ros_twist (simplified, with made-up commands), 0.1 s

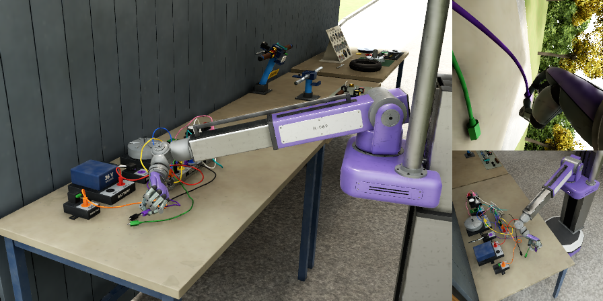R 710 370 74, 39 69 -60, -84 54 7, 0, tips 17 35 104, 19 60 104, 7 33 71, -8 29 64, -17 31 56. Base. Camera 87 1556 805, 27 -89 -37, -95 -30 1

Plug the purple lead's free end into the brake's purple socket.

twist: {linear: {x: 0.021, y: -0.036, z: 0.042}, angular: {x: -0.19, y: 0.28, z: -0.17}}
gripper: {position: 0.001}
thumb: {thumb_x: 0.000, thumb_y: 0.000, thumb_z: 0.000}
index: {index_x: 0.000, index_y: 0.000, index_z: 0.000}
middle: {middle_x: 0.000, middle_y: 0.000, middle_z: 0.000}
ring: {ring_x: 0.000, ring_y: 0.000, ring_z: 0.000}
little: {little_x: 0.000, little_y: 0.000, little_z: 0.000}
cmd_vel: {linear: {x: 0.000, y: 0.000}, angular: {z: 0.00}}
